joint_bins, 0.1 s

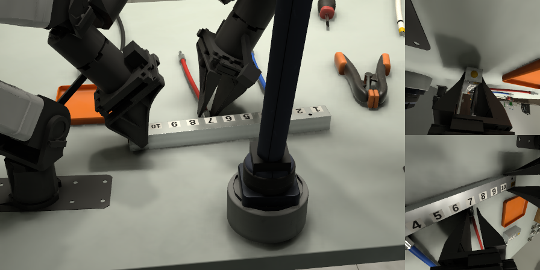R joints 55 18 113 27 71 50, 212 64 22, -6 48 -88, -12 87 48, 18. L joints 33 -45 160 38 62 -42, 165 166 17, 8 -62 -78, 99 13 0, 30. Camera -638 103 578, 82 -3 -58, -4 -100 -1

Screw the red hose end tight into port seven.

119 127 153 81 104 132 62 128 128 128 128 128 128 68
